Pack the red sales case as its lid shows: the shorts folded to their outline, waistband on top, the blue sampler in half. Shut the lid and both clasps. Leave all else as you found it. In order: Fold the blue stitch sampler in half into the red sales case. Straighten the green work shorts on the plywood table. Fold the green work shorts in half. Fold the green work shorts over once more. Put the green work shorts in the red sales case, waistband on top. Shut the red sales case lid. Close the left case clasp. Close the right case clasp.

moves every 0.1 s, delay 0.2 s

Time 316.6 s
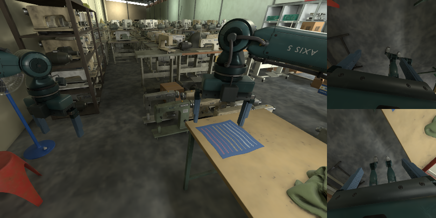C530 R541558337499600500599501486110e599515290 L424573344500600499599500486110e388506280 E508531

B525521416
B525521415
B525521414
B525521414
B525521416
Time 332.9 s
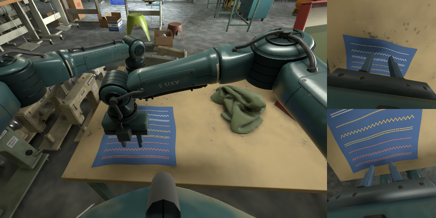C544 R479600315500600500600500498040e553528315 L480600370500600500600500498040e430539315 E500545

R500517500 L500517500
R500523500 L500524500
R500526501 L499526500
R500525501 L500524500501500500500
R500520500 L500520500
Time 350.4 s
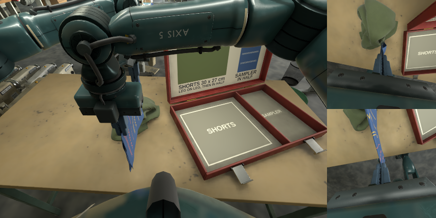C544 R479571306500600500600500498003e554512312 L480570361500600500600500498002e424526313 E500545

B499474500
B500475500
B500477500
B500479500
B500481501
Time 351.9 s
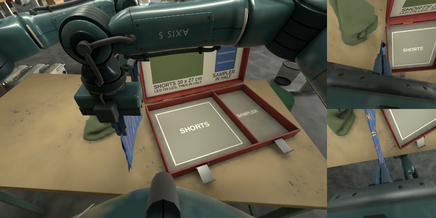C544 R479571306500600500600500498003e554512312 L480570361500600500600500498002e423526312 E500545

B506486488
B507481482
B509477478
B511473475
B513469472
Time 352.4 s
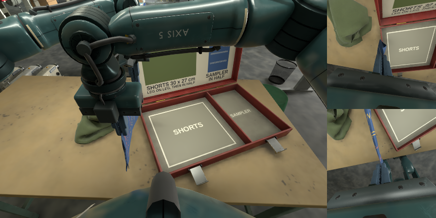C544 R479571306500600500600500498003e554512312 L480570361500600500600500498002e424526312 E500545

B513467469
B514465467
B515463465
B515462465
B515462465
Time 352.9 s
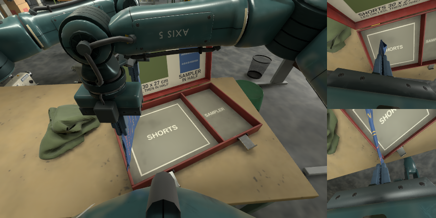C544 R479571306500600500600500498003e554512312 L480570361500600500600500498002e424526312 E500545

B514463466
B514465467
B513467469
B512470472
B511473475
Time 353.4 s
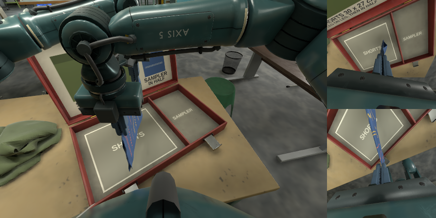C544 R479571306500600500600500499003e554512312 L480570361500600500600500498002e424526312 E500545

B509477479
B507482483
B505487488
B504493492
hold
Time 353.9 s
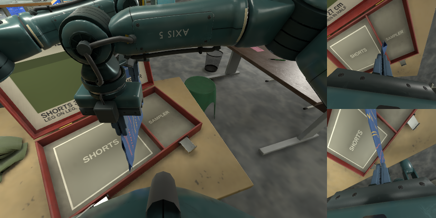C544 R479571306500600500600500499003e554512312 L480570361500600500600500498002e423526312 E500545

hold
hold
hold
hold
hold
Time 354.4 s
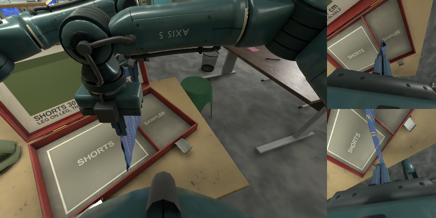C544 R479571306500600500600500499003e554513312 L480570361500600500600500498002e424526312 E500545

hold
hold
hold
hold
hold
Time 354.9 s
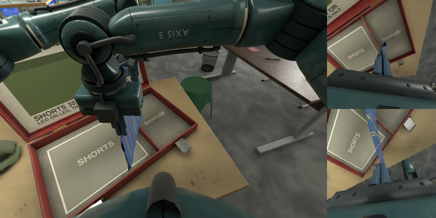C544 R479571306500600500600500499003e554512312 L480570361500600500600500498002e424526312 E500545

hold
hold
hold
hold
hold
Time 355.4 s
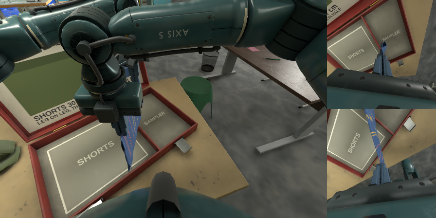C544 R479571306500600500600500499003e554512312 L480570361500600500600500498002e424526312 E500545

hold
hold
hold
hold
hold
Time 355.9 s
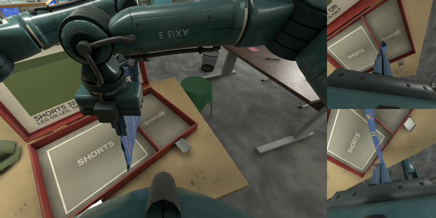C544 R479571306500600500600500499003e554512312 L480570361500600500600500498002e424526312 E500545

R500503500e500503500 L500503500e500503500
R500511500e500511500 L500511500e500511500
R500519500e500519500 L500519500e500519500
R500524500e500523500 L500524500e500523500
R500524500e500523500 L500524500e500523500
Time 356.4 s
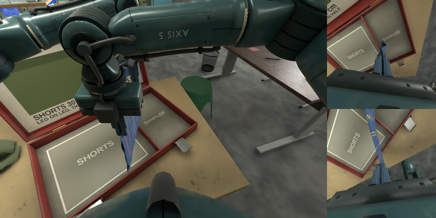C544 R479571306500600500600500498003e554513312 L480570361500600500600500498002e424526312 E500545

R500521500e500522500 L500521500e500522500
R500514500e500517500 L500515500e500517500
R500506500
hold
hold
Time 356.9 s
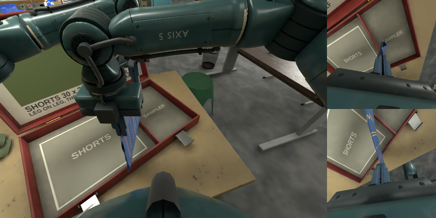C544 R479571306500600500600500499003e554513312 L480571361500600500600500498002e424526312 E500545

hold
hold
hold
R501500501 L500500501
R502500502500499499500 L500500503500499499500
R505500504500498498500 L501500505500498498500
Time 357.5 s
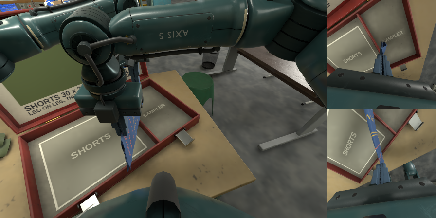C544 R479571306500600500600500499003e554513312 L480570361500600500600500498002e424526312 E500545

R507500506500497498500 L501500507500497498500
R509500509500497497500 L502500509500497497500
R511500512500496496500 L503500511500496496500
R513500514500495495500 L503501514501495496500
R516500516500494495500 L503500516501494495500
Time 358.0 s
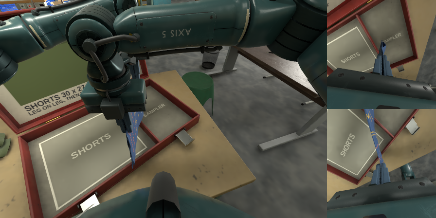C544 R482571309503600500600497502003e556513312 L481570364503600500600497502002e425527313 E500545

R518500518500493494500 L504500517501493494500
R519500520501492493500 L504500519501492493500
R519500521501492493500 L504501520502492493500
R520500522501492493500 L504500520502491494500
R520500522502492493500 L504500520502491494500
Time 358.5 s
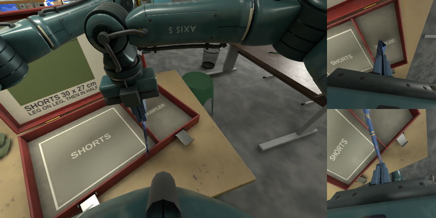C544 R491571318513599502598487514003e559513312 L483570372513599502598486514002e428528314 E500545

R520500521502492494500 L505500519502492493500
R519500521502492494500 L504500518502493493500
R518500520501492493500 L504500517503493494500
R517500520502493494500 L503500516503492495500
R517500519502493494500 L503501516503493495500
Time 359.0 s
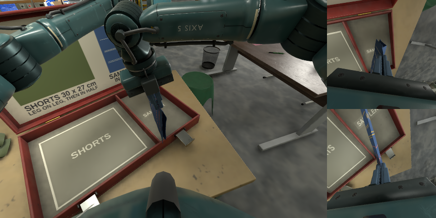C544 R501571330524597508593475528003e562513312 L485571382525597507593474528002e433530315 E500545

R517500519502494495500 L504500515502493495500
R515500518502494495500 L504500514502493495500
R515501517502494495500 L503500514503494495500
R514501516502494495500 L503501513503494496500
R514500516502495495500 L503501513503494496500
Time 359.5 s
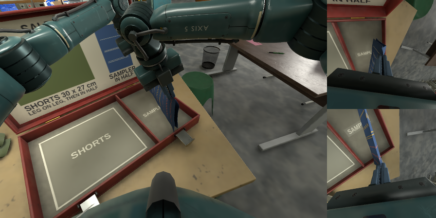C544 R510571340532594515585465538003e564512312 L487571390533593515585464539002e436532316 E500545

R513500515502495496500 L503500512503495496500
R512500514502495496500 L502500511502495497500
R511501514502495496500 L502500511502495497500
R511501513502496497500 L502501510503495497500
R510501512502496497500 L502501509503495497500
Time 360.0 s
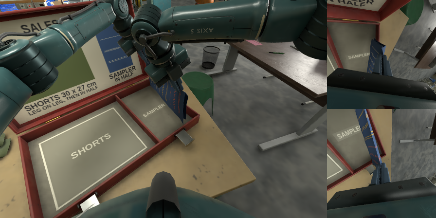C544 R517571349538590522578457545003e567512312 L489571396538590522578456545002e439533316 E500545

R509500511502496497500 L502500509502496497500
R509500510502496497500 L502500508502496498500
R508501510502497497500 L501501507502496498500
R507501509501497498500 L500501507502497498500
R506501508501498498500 L500501507502497498500
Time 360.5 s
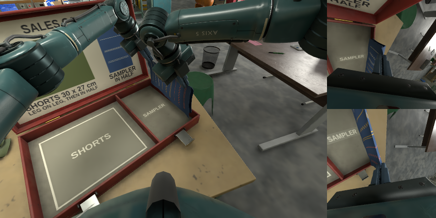C544 R522571356540587528572451549003e569512312 L491571401541587528572451549002e441534316 E500545

R507501507501498498500 L501501506502497499500
R505501505501498498500 L501501505501498499500
R505501505 L500501504501498499500
R504501504501499499500 L499501504
R503501503 L499501503501498500500
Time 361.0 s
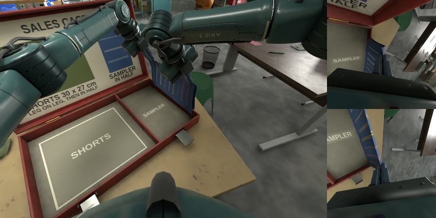C544 R525572360542585532567447552003e570512312 L492572404542585532568447551002e443535316 E500545

R502502502 L500501502
R502502501500499500500 L499502502501499500500
R501503500 L499503502
R501504500500500499500 L498504501
R500509499 L498508500
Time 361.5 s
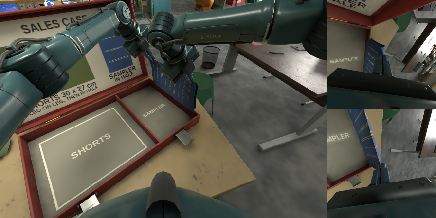C544 R527572362542584534566446552003e570513312 L493572405543584534566445552002e443535316 E500545

R500513499 L498512501
R500514499e498504501 L498513501e498503500
R500513499 L499512500
R500510498 L498510500
R500508498 L498509501
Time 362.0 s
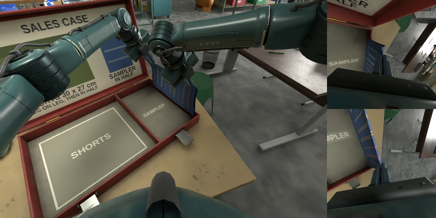C544 R527577362543584534565445553003e570514312 L493577405543584534565445552002e443537316 E500545

R500505499 L498506501
R500504499
L498501500
hold
hold
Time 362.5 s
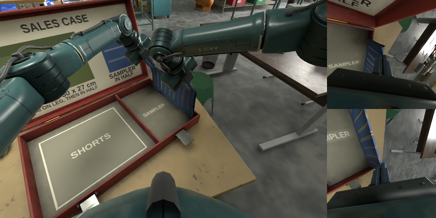C544 R527580362543584534565445553003e569516313 L492580405543584534565445552002e442539316 E500545

hold
hold
hold
hold
hold
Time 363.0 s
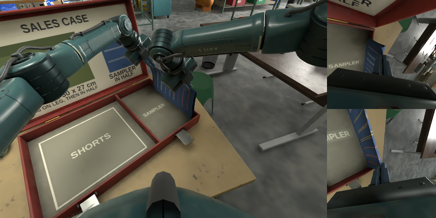C544 R527580362543584534565445553003e569516313 L492581405543584534565445552002e442539316 E500545

hold
hold
hold
hold
hold
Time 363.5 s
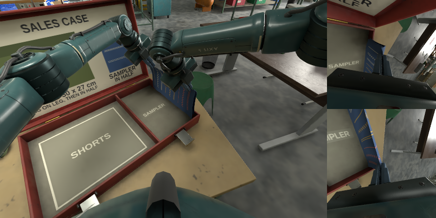C544 R527580362543584534565445553003e569516313 L492581405543584534565445552002e442539316 E500545

hold
hold
hold
R500501499 L498501501
R500503499 L498502500
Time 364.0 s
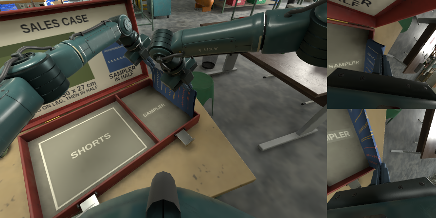C544 R527580362543584534565445553003e569516313 L492581405543584534565445552002e442539316 E500545

R499506498 L498505500
R497508498 L496507500
R496511498 L495510499
R496512497 L494511498
R494514496 L493513498
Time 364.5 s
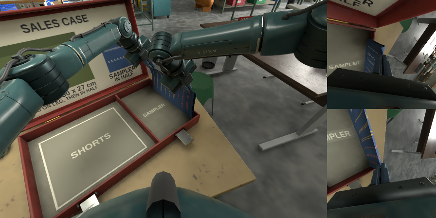C544 R526582362542584534565445553003e569517313 L492582405543584534565445552002e441540316 E500545

R493515496 L492514497
R492515495 L491514496
R491513494500501501500 L490513495
R490513492 L490512493
R490513491 L489513492
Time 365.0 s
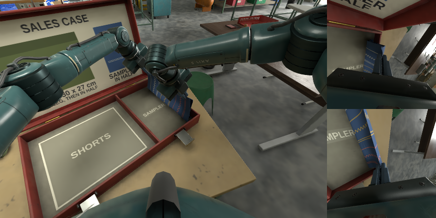C544 R524588361543584534565445553003e566520314 L489588404543584534566445552002e436544315 E500545

R489512490 L489512491
R489512490 L488512491
R489512489 L488512490
R488512489 L488511490e482502495
R488512489 L488511490
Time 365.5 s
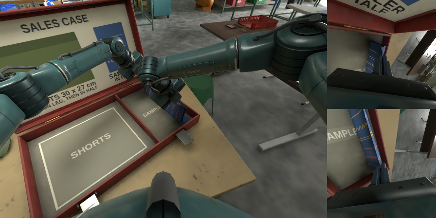C544 R518595357542584534566446552003e562524315 L484595399542584534565445552002e427548313 E500545

R489512490 L488511490
R489512490 L489512490
R489512490 L489512491
R489512490 L489511491
R489512491 L489511491
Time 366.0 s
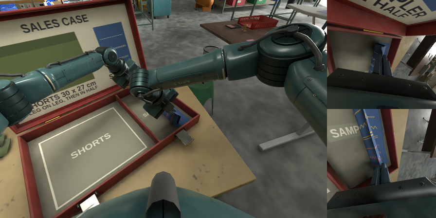C544 R512601352542584534566446552003e557527315 L478601394542584535565445552002e418550310 E500545

R489511491 L489511491
R489511491 L489512491499500501500
R490511491 L489511491
R490510492499500501500 L489511492
R490509492 L490509492
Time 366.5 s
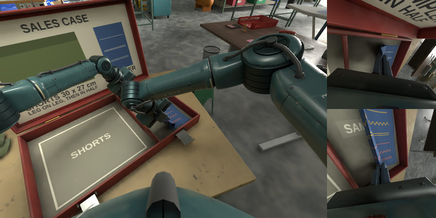C544 R506607347542584534566446552003e551531315 L472607390542584534566446552002e412553306 E500545

R491509492 L492508493
R493507494 L493507494
R495505496 L494506496499500501500
R497503497 L496503498
R498502498 L498502498
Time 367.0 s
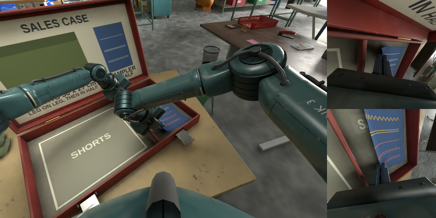C544 R501612343542585533567447553003e547535315 L467612386542584534566446553002e407555303 E500545

hold
hold
hold
hold
R500500500499499500516 L500499500500500500516
R499499499
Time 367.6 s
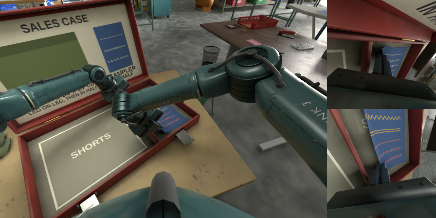C544 R500613342541585533567447552003e545535314 L466613385541585533566447553002e406555302 E500545

L500499499
hold
hold
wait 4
R499499499 L498499499500500499500
R497497498 L496497497
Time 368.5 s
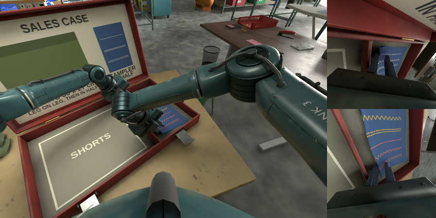C544 R500613342541585533566447554019e546535314 L466613385541585533566447553018e406555302 E500545

R494493496501500500500 L493495495
R492490494 L491492493
R491485493500500501500 L489486492499500501500
R491481493499500502500 L488481492499500502500
R492479494498500502500 L490478493499500502500e490485496
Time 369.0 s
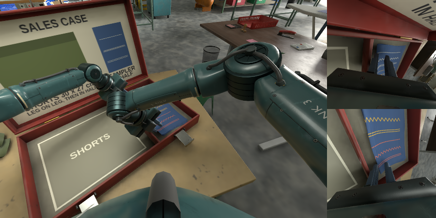C544 R497610340541585533566447553019e544534314 L464610383542585533566447553018e403554301 E500545

R493478494498500502500 L493478494498500502500
R494479493498501502500 L494479494497500503500
R493480492498501503500 L494480493497501503500
R492480491497501503500 L494480492498501503500
R493481489497501503503 L493480492498501503503
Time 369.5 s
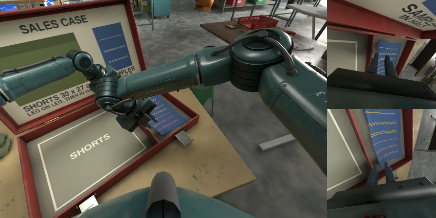C544 R493599336538588530569452554019e544528314 L459599379538588530568452555018e399548299 E500545

R493481488497501504500 L493481492497501504500
R493481488497502505504 L494481492496502504503
R493481488496502505500 L495481492496502505500
R493481487496502505503 L495481492496502505503
R493482486496503505500 L496481491496503505500
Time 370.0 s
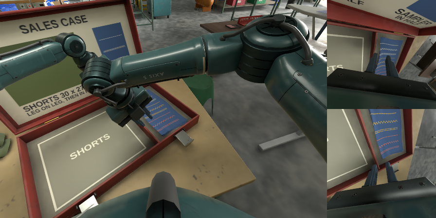C544 R490588330531592525573460555024e546523313 L456588375532591525573459555024e397542298 E500545

R493483485496503505500 L495483491496503505500
R493485486496502505500 L496485492496503505500
R495487488497502505503e502497500 L497487493497502505503e503488502
R497491492498502503500e503499500 L498491495497502504500e502490502
R498495495498501502500 L499495497
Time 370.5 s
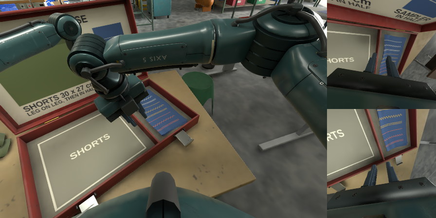C544 R486579323523596517579471554030e548520313 L453579370525595517579470554030e398537299 E500545

L499498499
R499500499
hold
hold
R505499501500501500500 L500500498500501501500
R511498501500502501504 L500500495500503501503
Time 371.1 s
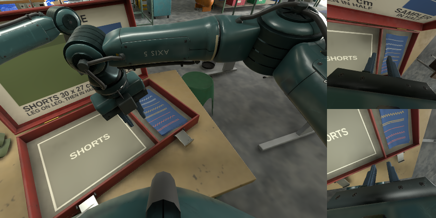C544 R485577321521597514580474554030e549520313 L453577369522596515580473554030e398534300 E500545

R520496502500503502500 L501499490500506502500
R529495502499504503508 L501499485499508503504
R537494502498506503500 L502498481499511504500
R542493503498507504503 L502498479499512504504
R543492503498507504500 L502498478499513504500
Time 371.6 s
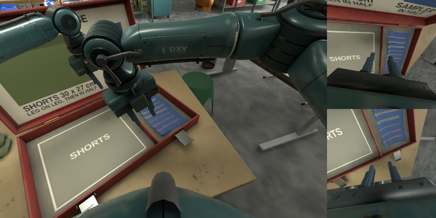C544 R491576321520597514583476551038e558519314 L453577366521597513584475549037e397533299 E500545

R544492503498507504504 L501499478499513505504
R544493503498507503500 L502498478499513505500
R544493503498507503504 L501498478498512505503
R543493503498507504500 L501498478498512504500
R543492502498507504504 L501498478499513504504e496495496
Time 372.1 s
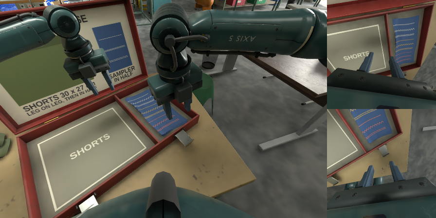C544 R516571323513599508590485540045e584520311 L454576353514599507595484526045e394533296 E500545

R543492502498507503500 L501498478499513504500e497493496
R543492503498507503503e538502475 L501498478499512505504
R544493503498507504500 L501499478499512505500
R543492503499507504503 L502497479499513504503
R539494502499506503500 L501499481498512504500
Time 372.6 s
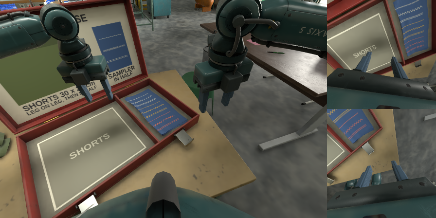C544 R539567325506600503596493528056e607521299 L454574341507600503600493503056e392530294 E500545

R533494503498505502500 L501498484498510503500
R523496502499504502500 L500499488499506502500
R514497501 L500499493500504502500
R506499500500501500500 L500500497
hold
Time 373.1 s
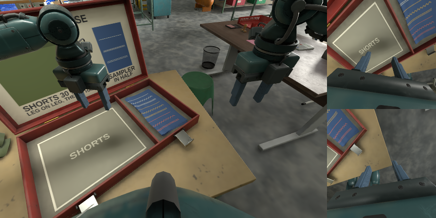C544 R557564326501600500598499519059e620524287 L455574333501600500599499485059e391529293 E500545

hold
R500500500
hold
R499500500499501501500
R496501498499502502500
R491502496498503505500e501497498
